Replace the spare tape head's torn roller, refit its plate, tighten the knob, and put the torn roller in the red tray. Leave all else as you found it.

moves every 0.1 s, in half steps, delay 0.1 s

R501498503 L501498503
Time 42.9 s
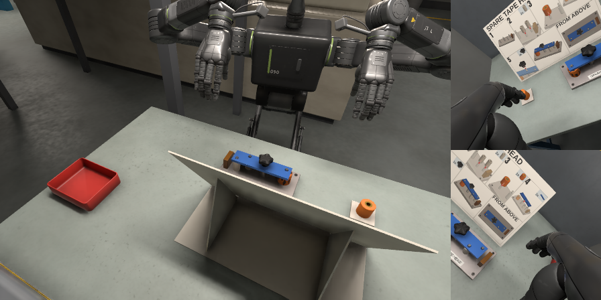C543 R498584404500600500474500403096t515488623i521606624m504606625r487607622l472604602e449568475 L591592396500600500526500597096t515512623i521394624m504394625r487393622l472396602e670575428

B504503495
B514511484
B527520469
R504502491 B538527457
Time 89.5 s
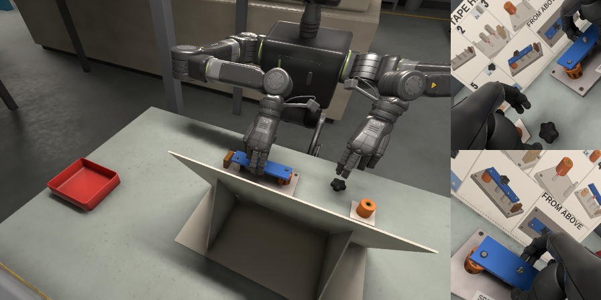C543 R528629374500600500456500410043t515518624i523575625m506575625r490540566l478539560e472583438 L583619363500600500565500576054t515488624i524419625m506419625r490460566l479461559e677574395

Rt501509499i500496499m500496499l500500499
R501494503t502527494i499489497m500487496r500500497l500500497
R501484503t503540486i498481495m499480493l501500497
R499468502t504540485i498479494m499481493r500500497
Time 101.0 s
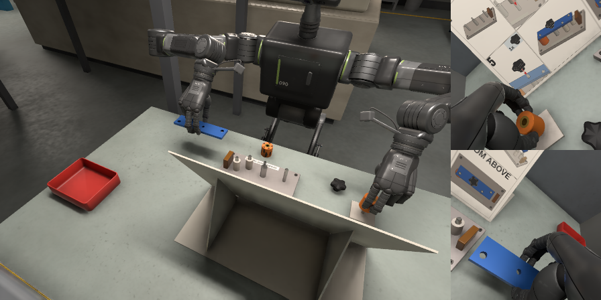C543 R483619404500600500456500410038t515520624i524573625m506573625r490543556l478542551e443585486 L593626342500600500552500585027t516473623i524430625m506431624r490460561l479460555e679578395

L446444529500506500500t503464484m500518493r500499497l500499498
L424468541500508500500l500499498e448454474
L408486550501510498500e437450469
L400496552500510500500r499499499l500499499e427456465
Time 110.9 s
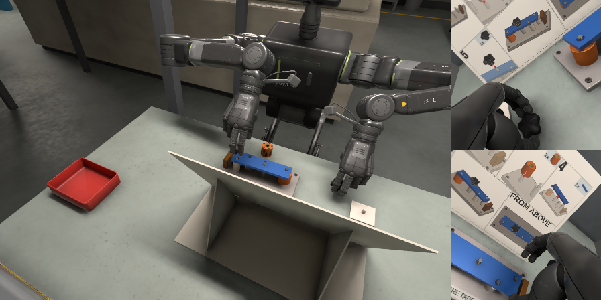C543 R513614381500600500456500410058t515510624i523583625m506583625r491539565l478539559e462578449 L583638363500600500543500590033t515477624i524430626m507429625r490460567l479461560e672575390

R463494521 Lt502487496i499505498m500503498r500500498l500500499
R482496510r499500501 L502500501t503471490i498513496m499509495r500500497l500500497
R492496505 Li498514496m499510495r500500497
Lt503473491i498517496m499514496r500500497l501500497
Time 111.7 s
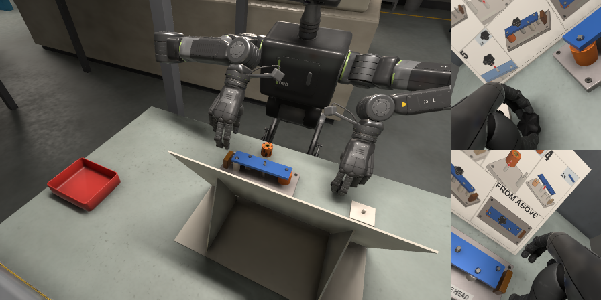C543 R506614385500600500456500410057t515510624i523583625m506583625r490540566l478539560e456578457 L583638363500600500542500591029t515475624i525431625m506430625r490460561l479461555e672575390

R439492528t500504500i500498500m500498500 L496448502500476500500t503472490r500499497l500500498
R413488539t501500500i500499500m500499500 L491432503500468500500
R399488547t501500500 L482428505498462499500t503471490i497516495m500513495l500499498
R394488546t500499500 L474436507498460499500t504467487i497518494m500515494r500499499e442438487
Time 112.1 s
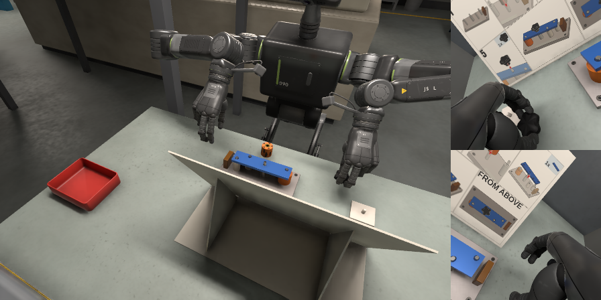C543 R492612390500600500456500410054t515513625i523581625m506581625r490540566l478539560e450580467 L582627363500600500525500597029t515474624i525431626m506430625r490459558l479461553e669570389

R395488545 L464448508500460500500t504464485i497521493m500517493l500499499e429438485
R393486545 L457456508500460500500t505461483i497522492m500518492r499499499l500499499e414440485
R401488543 L446470510501462498500r499499499e402450482
R409488539 L435478513500460500500t505462484i496521493m499518493l500499500e389456484
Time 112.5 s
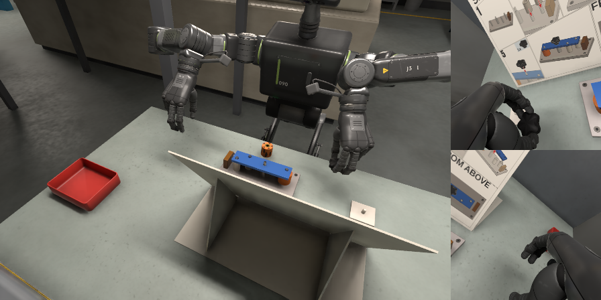C543 R470610400500600500456500410054t515512625i523581625m506581625r490540566l478539560e443583485 L575617365500600500496500600028t515474624i525432625m507430625r490458557l478459551e655558386

R433492531 L426490515500460500500t505463484i496520493m499517493r500498499l500499500e380464487
R455494521 L420496513500462500500t505464485i496519494m499516494e375474491
R479494510 L418498514500462500500t504465486e373482497
R495496504 L419498515500460500500e376490504
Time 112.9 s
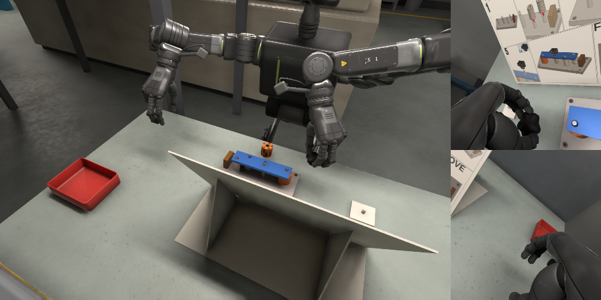C543 R457609405500600500456500410054t515512625i523581625m506581625r490540566l478539560e441586498 L556615368500600500465500594028t515474624i524431625m506431625r490457556l478458551e625549384

L419498515500460500500t504467487i497519494m500515494e379498510
L417498515500460500500e383506515
L418500516499462502500e387512520
L424498515499464502500
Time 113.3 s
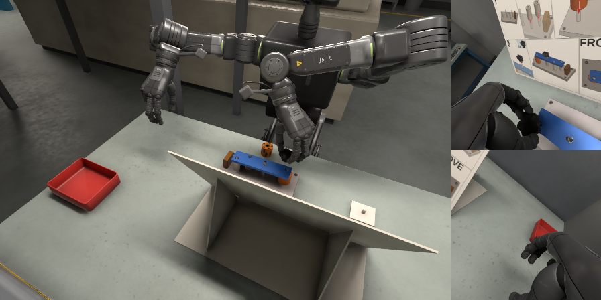C543 R457609405500600500456500410054t515512625i523581625m506581625r490540566l478539560e441586498 L539615371500600500440500580029t515474624i524431625m506431625r490457556l478458551e600550387

L445502512499472502500
L467508507500482500500
L487508501500460500500
L498502499499422502500e447542502
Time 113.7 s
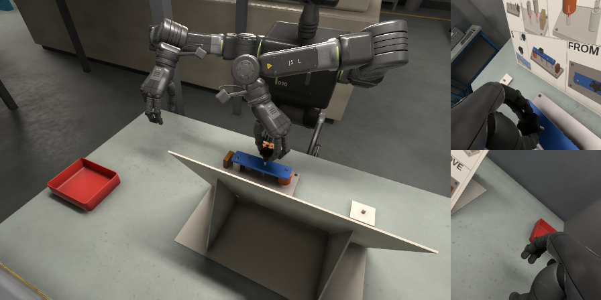C543 R457609406500600500456500410054t515512625i523581625m506581625r490540566l478539560e441586498 L530617373500600500428500569029t515474624i524431625m506431625r490457556l478458551e590553390

L502500501499426502500
L502500501500460500500
hold
hold
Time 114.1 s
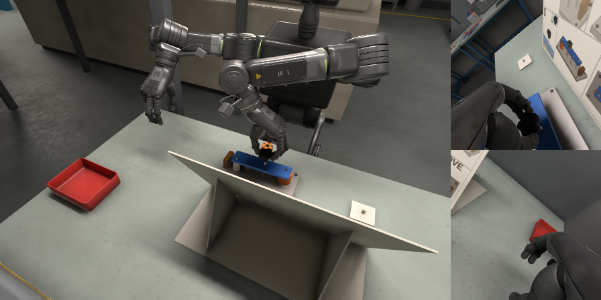C543 R457609405500600500456500410054t515512625i523581625m506581625r490540566l478539560e441585498 L530617372500600500406500535029t515474624i524431625m506431625r490457556l478458551e583559390

hold
hold
L504498500
R506498499 L507498500
hold
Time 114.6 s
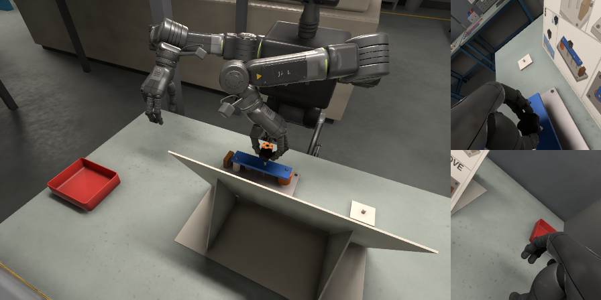C543 R457609405500600500456500410054t515512625i523581625m506581625r490540566l478539560e441585498 L530617373500600500407500536029t515474624i524431625m506431625r490457556l478458551e583559390

hold
hold
R502496501 L502498501
L500502500
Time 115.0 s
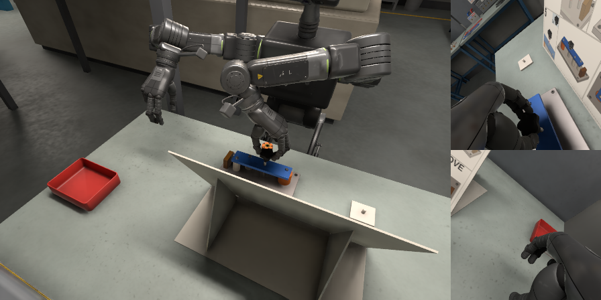C543 R457609405500600500456500410054t515512625i523581625m506581625r490540566l478539560e441585497 L531617372500600500407500536029t515474624i524431625m506431625r490457556l478458551e583559390

L500506500
L500508500
L499508502
L502508501
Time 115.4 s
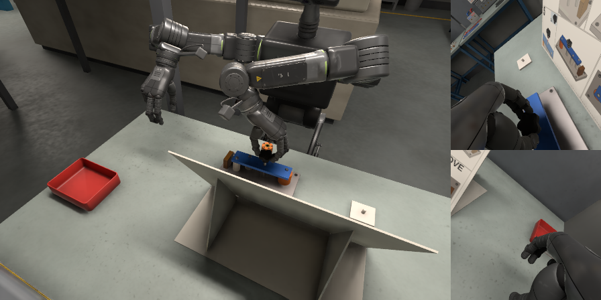C543 R457609405500600500456500410054t515512625i523581625m506581625r490540566l478539560e441585497 L530619372500600500407500536029t515474624i524431625m506431625r490457556l478458551e583559390

L505506503e499510494
L506506502e499510494
L503504502e498510496
L502502501
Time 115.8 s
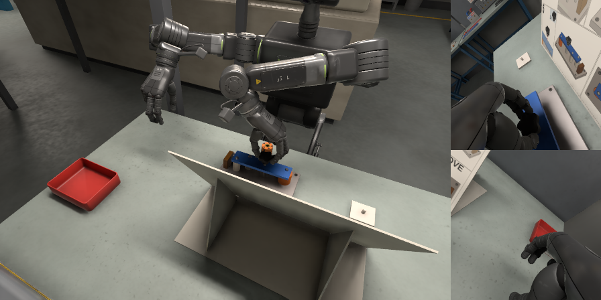C543 R457609405500600500456500410054t515512625i523581625m506581625r490540566l478539560e441585497 L530620372500600500407500536029t515474624i524431625m506431625r490457556l478458551e583561389

hold
hold
hold
L503502499t503468488m500514495
L503504499500508500500t503470489i498518494m500513495
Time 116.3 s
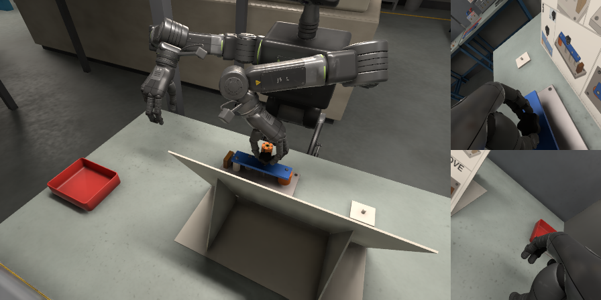C543 R457609405500600500456500410054t515512625i523581625m506581625r490540566l478539560e441586497 L530621372500600500407500536029t515474624i524431625m506431625r490457556l478458551e583562389

L502504501500546500500t503471490i498517495e516474505
L502500501502588501500t503472490i498516495e541448507
L503500499502612501500t503473491i497516495m501512496
L503500499500616500500
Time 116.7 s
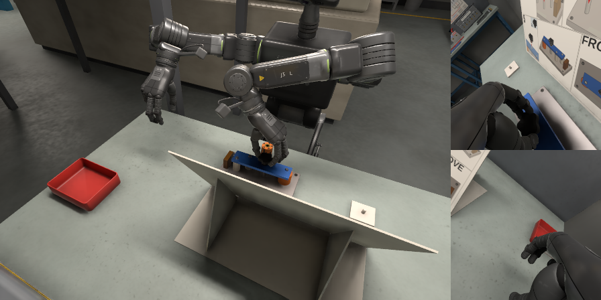C543 R457609405500600500456500410054t515512625i523581625m506581625r490540566l478539560e441586497 L530621372500600500422500563029t514474624i524431625m506430625r490457556l478458551e587556389

L503500499500618500500
L503500499500618500500
L502500501502618501500t504471490
L502502501501616503500t505469489i498516495m500513495e608524469
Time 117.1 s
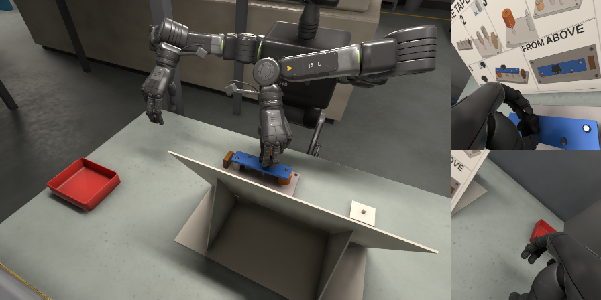C543 R457609405500600500456500410054t515512625i523581625m506581625r490540566l478539560e441586497 L530621372501600500494500600029t514475624i524432625m506431625r490457556l478458551e605554384

L503502499501614503500t505468488
L503500499500612500500i498517495
L501500498500602500500
L500500500501592503500e550548485
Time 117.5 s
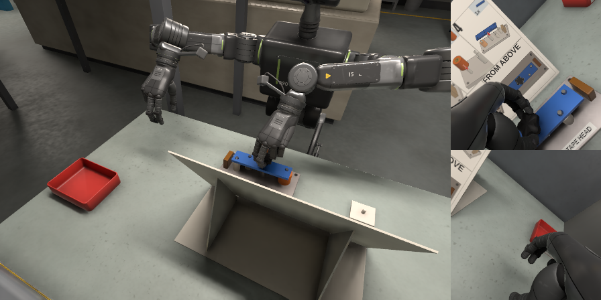C543 R458609405500600500456500410054t515512625i523581625m506581625r490540566l478539560e441585497 L530621373501600500569499572029t515475624i524432625m507431624r490457556l478458551e625561378

L500500500501588503500
L500500500502586501500e514546485
L500500500502584501500
L500500500502586501500
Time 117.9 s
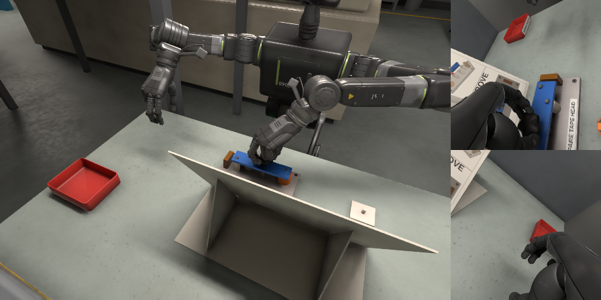C543 R458608405500600500456500410054t515512625i523581625m506581625r490540566l478539560e441585497 L530621372501600499600499509029t515475624i524432625m507431624r490457556l478458551e632573374

L500500500503592499500e461558482
L500500500503598499500
L500502500503608499500e420540491
L499502502503614499500
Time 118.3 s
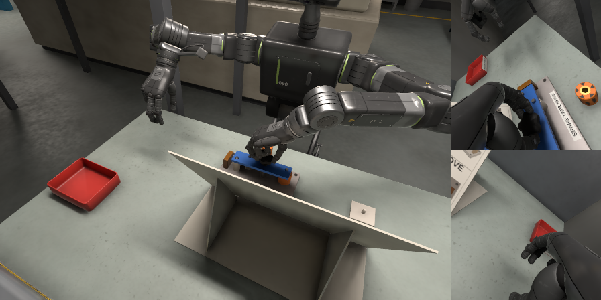C543 R457608405500600500456500410054t515512625i523581625m506581625r490540566l478539560e441585497 L530621372500600499589499454029t516475624i525432625m507431624r490457556l478458551e626581371

L499500502501618498500
L501500503501612498500t500476493i497514496m499509497e379508518
L501500503503574499500t500492498i499505499m500503499
L502500501501526498500t500501500i500499500m500499500
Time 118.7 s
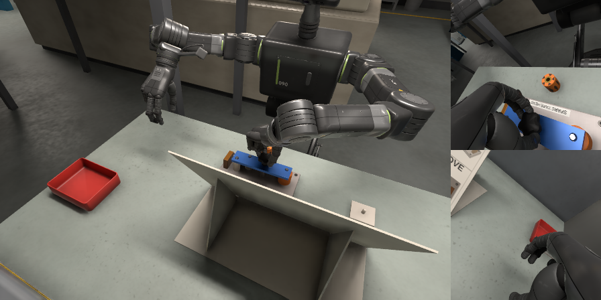C543 R457609405500600500456500410054t515512625i523581625m506581625r490540566l478539560e441585497 L530622372500600499529499404029t517475624i525431625m507431624r490457556l478458551e605585373

L502502501501462498500t499501500
L503500502501412498500t499501500i500499500m500498500e586498484
L504500500500386500500t499501500i500499500m500497500
L505496503500380500500t500506500i500495500m500494500r500501501l500501501e610478495
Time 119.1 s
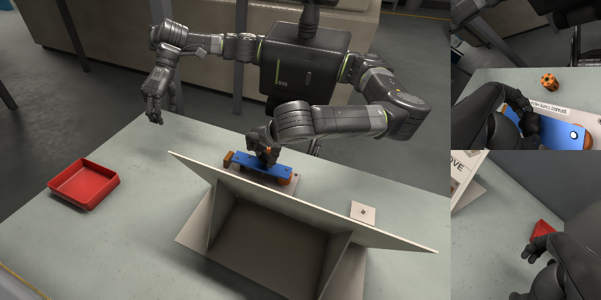C543 R457609405500600500456500410054t515512625i523581625m506581625r490540566l478539560e441585497 L530622372501600499544499410034t517478624i525429626m507429625r490457556l478458551e609585372

L504496505502386501500t499507500i499494500r500500503l500500503e597464505
L502496504501392503500t499504500i499496500m500498501r500501504l500501504e574442514
L502496501501400503500t499501500i499499500r500502507l501503504
L503496502501408503500l501502505e527428524
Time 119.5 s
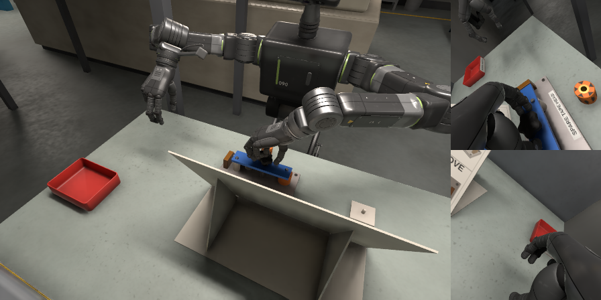C543 R457608405500600500456500410054t515512625i523581625m506581625r490540566l478539560e441585498 L530622372501600499595499469045t516484624i524423626m507424625r490457559l478459554e628578372

L503498502502416501500r500500503
L502496501502416501500r500500502
L501496503500416500500m500499500l500500502
L502498501500412500500e460454517
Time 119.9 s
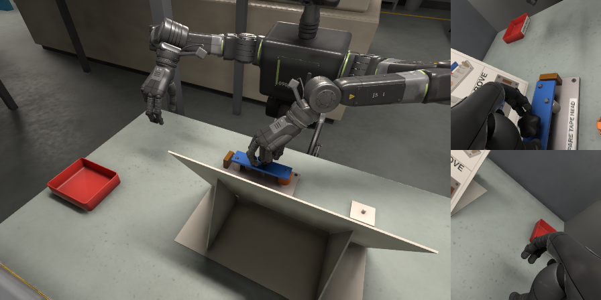C543 R457609405500600500456500410054t515512625i523581625m506581625r490540566l478539560e441586497 L530622372500600500595500530045t515483624i524423626m507424626r490459564l478461558e632564377

L502498501500402500500r500501501e442476508
L502498501500392500500
L502498501500384500500l501500500
L502496501498382499500e390466531
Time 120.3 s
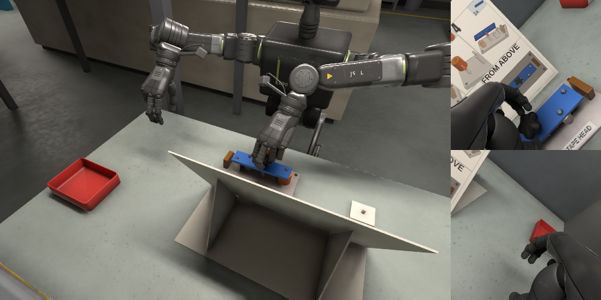C543 R457609405500600500456500410054t515512625i523581625m506581625r490540566l478539560e441586497 L530622372500600501556499583045t515483624i524423626m507423626r490460566l478461560e621556380

L503498502499380497500
L503498502499380497500e387492535
L503500502501382498500e399504532
L503498502501390498500t500497500i500504500m500503500e410508533
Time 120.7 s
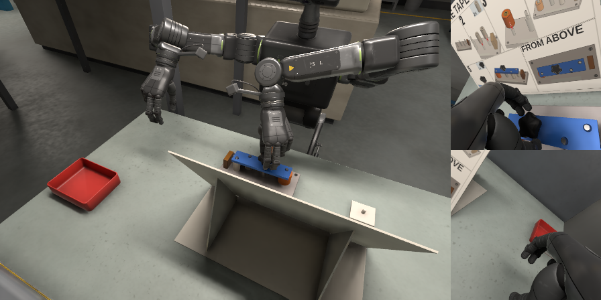C543 R457609405500600500456500410054t515512625i523581625m506581625r490540566l478539560e441585497 L530622372499600500475500597045t515483624i524423626m507423626r490460566l479461560e600552386

L502498504501426498500t500491500i500509500m500509500
L502498504500468500500t499488500i500511500m500512500
L503498502500494500500t500490498i499505499m500505498r500500499l500500499
L503498502500510500500t502477493i498510497m499511495r500500497l500500497
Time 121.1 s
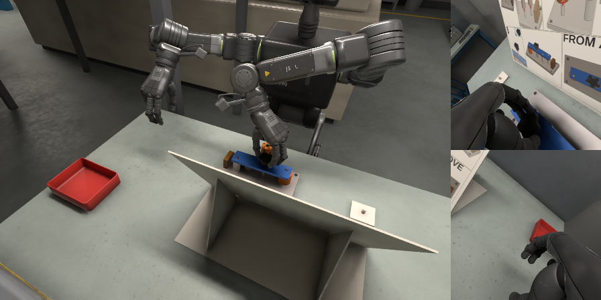C543 R457609405500600500456500410054t515512625i523581625m506581625r490540566l478539560e441585497 L530622372500600500429500571032t515477625i524431626m507430626r490460566l479461560e588553391

L503498502500550500500t504463485i498517494m499517492
L504498500500590500500t504461484i498519494m499518493r500500497l501500497e563482483
L504496500500612500500t503461483i498521493m499520492r500500497
L504496500500618500500l501499498e597496472
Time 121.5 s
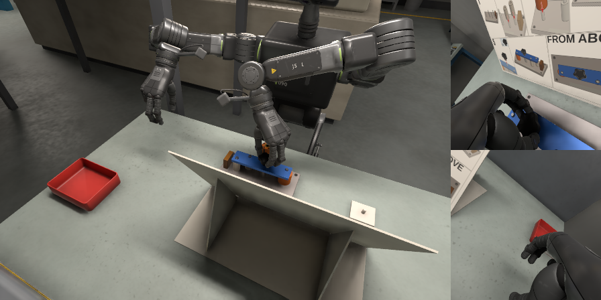C543 R457609405500600500456500410054t515512625i523581625m506581625r490540566l478539560e441586497 L530622373500600500464500593028t517475624i524432625m506431625r490460562l479461556e599550388

R503498499 L503498499502620501500t502462483i497520493r500500497l500500498
L503498499502620501500t502464485i497518494m500518493l500500498e609524468
L504498500500616500500t501467487i498517495m500516494r500499497l500500498
L504498500499612502500t500470489i499515495m500515494l500499498
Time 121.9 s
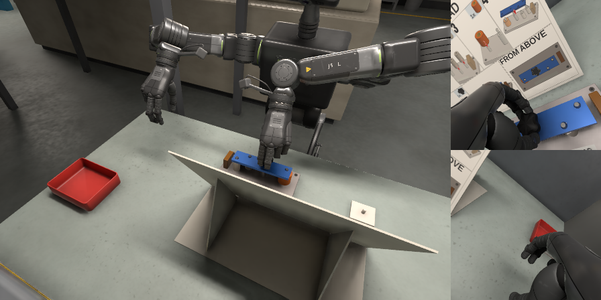C543 R457609405500600500456500410054t515512625i523581625m506581625r490540566l478539560e441586497 L530622373501600501535499594028t517475624i523432625m505431625r490460559l479461554e615553382

L503498499501602503500t500472490i498514496m500514495e574550476
L503498499501592503500t499473491m500513495r499499499l500499499
L503498499499586502500t499474491i498513496l500499499
L503498499501586503500t499475492r500499499
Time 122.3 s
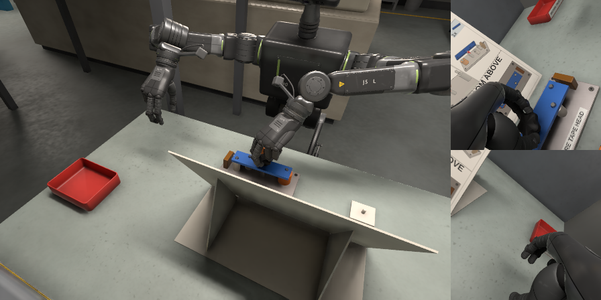C543 R457608405500600500456500410054t515512625i523581625m506581625r490540566l478539560e441585497 L530622373501600500588499547029t517475624i523432625m506431625r490459557l479460552e630562377

L503496499502586501500t499474491r500499499l500499499
L503498499502586501500t500470490i499515496m500515495
L501498498502592501500t500469488i498516495m500516494r500499499
L501498498502600501500
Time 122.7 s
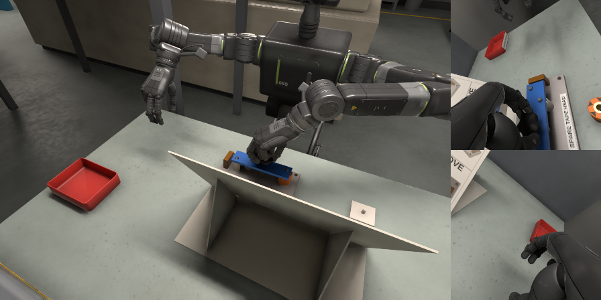C543 R457609405500600500456500410054t515512625i523581625m506581625r490540566l478539560e441586497 L530622373501600500599499488029t516475624i524432625m506431625r490458556l478458551e631575373

L501498498502610501500
L501498498502616501500e401530498
L500498500502620501500
L502498501500616500500t499475492i499513497m499513496
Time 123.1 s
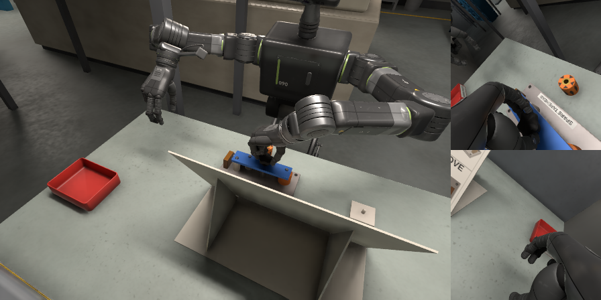C543 R457609405500600500456500410054t515512625i523581625m506581625r490540566l478539560e441586497 L531622372501600500556500417028t516475624i524432625m507430625r490457556l478458551e611585371

L502496501500578500500t499490498i500505499m500505499e417498518
L502496501500536500500t500501500i500499500m501500500
L502498501t500501500m500499500
Lt500501500i499498500m500498500
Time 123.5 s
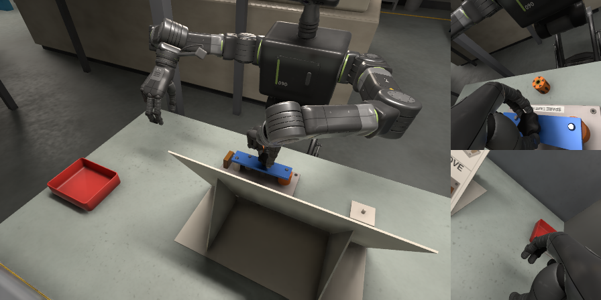C543 R457609405500600500456500410054t515512625i523581625m506581625r490540566l478539560e441585497 L530622372500600500514500401032t517477624i524430625m507429626r490457556l478458551e601585374

Lt499501500i499498500m500498500
Lt499505500i500495500m500495500r500500501l500500501
Lt499507500i500494500m500495500r500500503l500502504
Lt499505500i500496500m500497500r500503505l500501503
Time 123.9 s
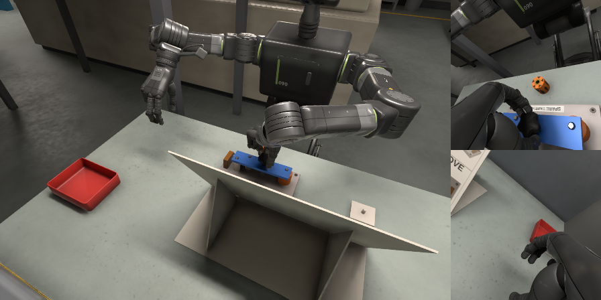C543 R457609405500600500456500410054t515512625i523581625m506581625r490540566l478539560e441585497 L530622372500600500514500401037t516479624i523427625m507426626r490457556l478458551e600585374

L503496502t499502500i500499500r500502506l501502505
Lr500501503l500500503
Lr500500502l500500503
L503498502t500499500r500500502l500500502
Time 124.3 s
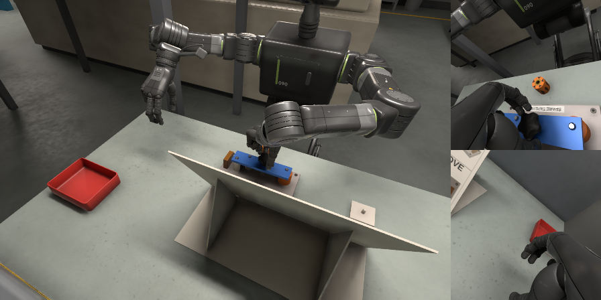C543 R457609405500600500456500410054t515512625i523581625m506581625r490540566l478539560e441585497 L530622372500600500514500401045t515483624i524424625m507423626r490460562l478460557e600585374

hold
Lr500500502
L502498501500480500500r500500502l501500501
L502498501500436500500r500500502
L504498500500398500500e603496483
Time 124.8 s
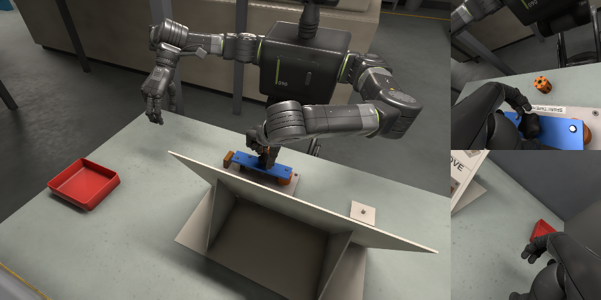C543 R457609405500600500456500410054t515512625i523581625m506581625r490540566l478539560e441585497 L530622373501600499532499405044t515483624i524424625m507423626r490460565l479460559e606585372

L507498500499382502500l500501501
L504496500501384503500e607472500
L501496503501390503500
L501496503501396503500e567438517
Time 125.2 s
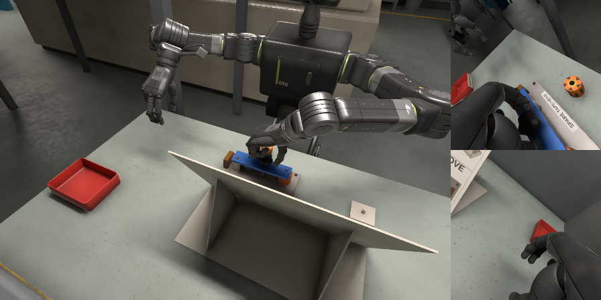C543 R458609405500600500456500410054t515512625i523581625m506581625r490540566l478539560e441585497 L531622372501600500586499450044t515483624i524424625m507423626r490460566l479461560e623583371

L501496503499406502500
L502496501499412502500
L502498501499416502500e503428525
L502498501499416502500
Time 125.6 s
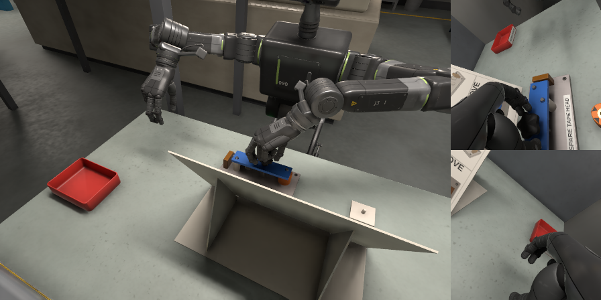C543 R457609405500600500456500410054t515512625i523581625m506581625r490540566l478539560e441585498 L530622373501600500599499514044t515483624i524424625m507423626r490460566l478461560e632570375

L501496503500416500500
L502498504500410500500
L502498501500398500500
L502498501500388500500
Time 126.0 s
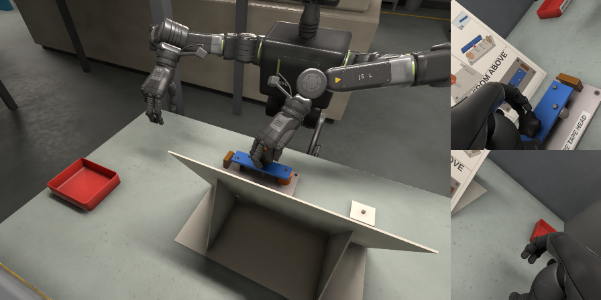C543 R457609405500600500456500410054t515512625i523581625m506581625r490540566l478539560e441585497 L531622373500600501566499575044t515483624i524424625m507423626r490460566l478461560e624554381

L500496500500382500500
L502496501500382500500
L502498501498382499500e390486534
L503500502501382498500
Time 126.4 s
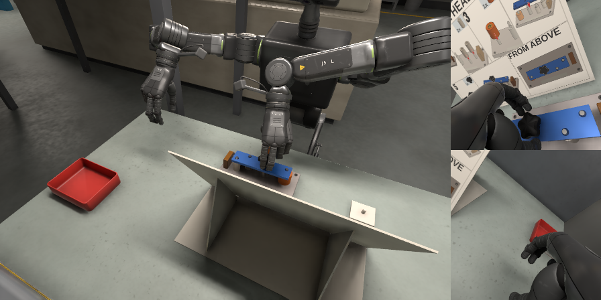C543 R457609405500600500456500410054t515512625i523581625m506581625r490540566l478539560e441585497 L530622372499600500500500600044t515483624i524424625m507423626r490460566l478461560e609550385

L502498504501382498500e402512530
L502500504501380498500
L502498504501380498500e425558502
L502500504503402499500t500495500i500505500m500506500e449572484
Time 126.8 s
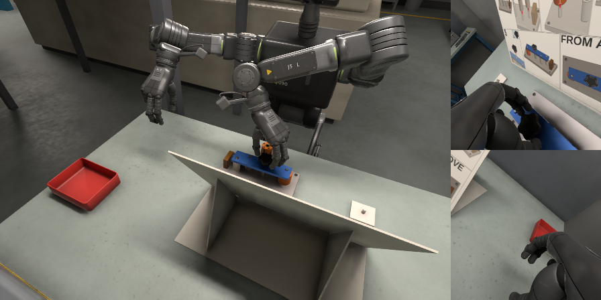C543 R457609405500600500456500410054t515512625i523581625m506581625r490540566l478539560e441585497 L530622372499600499425500566044t515483624i524424625m507423626r490460566l478461560e589551391

L503500502503448499500t500489500i500511500m500512500e476554482
L503500502500482500500t500495500i500502500m499503499
L505498503500498500500t501483496i499508498m499508497r500500498l500499498e498518492
L502498504500522500500t503468489i498514496m499514494r500500497l501500497e508496498
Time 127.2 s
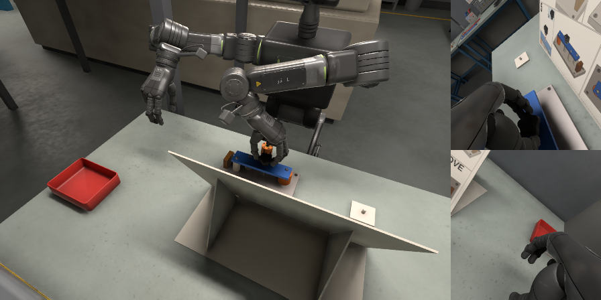C543 R457609405500600500456500410054t515512625i523581625m506581625r490540566l478539560e441586497 L530622373500600500407500537032t515477625i524430625m506430625r490460566l478461559e583562388

L502498501502566501500t504459482i498520493m499519492r500500497l501499497e527450513
L504498500500604500500r500500497l501499497e550434511
L506498499500616500500t504461483i498522493m500520492r500500497
L504498498500618500500r500500497l500500498
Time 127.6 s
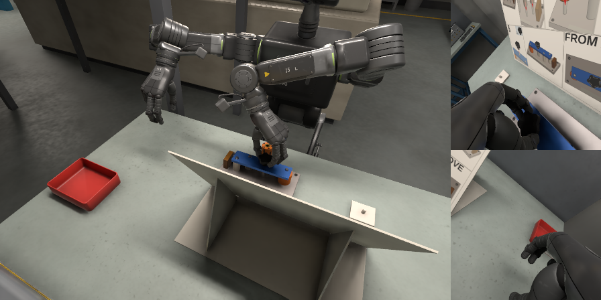C543 R457608406500600500456500410054t515512625i523581625m506581625r490540566l478539560e441585497 L530622373500600500436500577028t516474624i524430625m505432624r490460562l479460556e588554390

L503498499502618501500t503462484i497521494m500518493r500500497l500500498
L503498499500620500500t503464485i497518494m500516494l500500498
L502498501500620500500t502467487i498517495m500515495r500499497l500499498e607522466
L502498501500616500500t501469488i498516495m500513495l500499498
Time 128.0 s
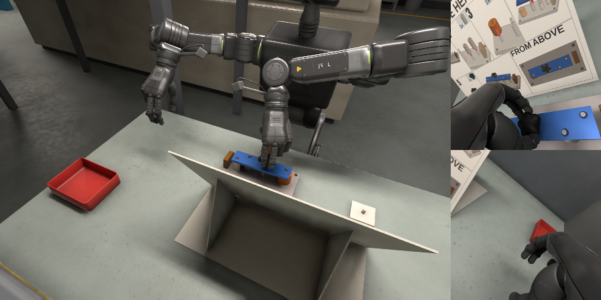C543 R457609405500600500456500410054t515512625i523581625m506581625r490540566l478539560e441586497 L530622373501600500525499597029t516475624i523431625m506432625r490460558l479459553e613554382

L502498501501612503500t501471490i498515496e598544473
L502498501501606503500t501473491i498514496m500512496r499499499l500499499
L502498501501598503500
L502498501502592501500r499499499e541550484
